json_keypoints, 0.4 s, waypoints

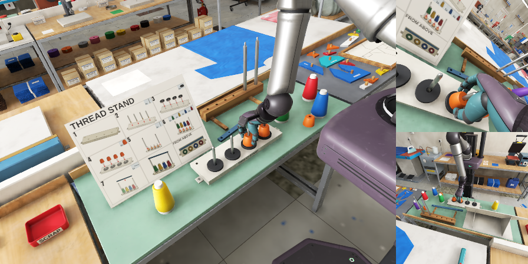R 457 102 54, 0 0 -100, 100 -1 0, 38, tips 14 19 125, 24 72 126, 6 72 125, -10 43 56, -22 42 51. Base. Camera -110 528 690, 71 -29 -64, -46 -88 -11
{"arm": {"points": [456.8, 102.0, 174.3, 427.5, 102.3, 54.3, 485.7, 102.0, 54.2], "thumb": [14.2, 19.1, 124.6], "index": [23.6, 72.3, 125.9], "middle": [6.4, 72.3, 125.2], "ring": [-9.9, 42.9, 55.7], "little": [-21.8, 42.2, 50.9]}, "base": [0.0, 0.0, 0.000]}

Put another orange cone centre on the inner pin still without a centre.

{"arm": {"points": [455.7, 85.3, 234.3, 419.3, 83.4, 114.4, 491.3, 87.2, 114.2], "thumb": [15.2, 12.5, 124.6], "index": [23.7, 80.9, 125.9], "middle": [6.4, 80.5, 125.3], "ring": [-9.9, 40.3, 63.4], "little": [-21.0, 39.7, 56.5]}, "base": [0.0, 0.1, 0.000]}
